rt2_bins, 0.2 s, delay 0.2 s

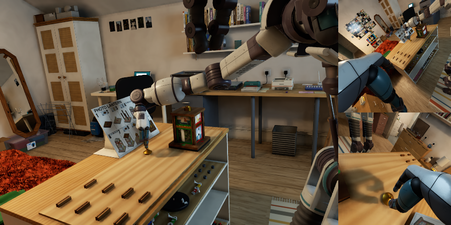R 661 -496 70, 0 0 -100, -18 98 0, 14, tips 22 34 153, 23 82 155, 9 54 93. L 247 454 572, 0 0 -100, -71 70 0, 119, tips 22 14 152, 30 -130 154, 6 -130 154. Base. Camera 294 758 568, 17 -95 -25, -98 -16 -8

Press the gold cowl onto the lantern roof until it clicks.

0 128 128 123 128 128 128 225 128 128 128 128 128 128 128 128 128 128 128 128 128 128 128 0 128 128 128 128 128 128 128 128 128 128 128 128
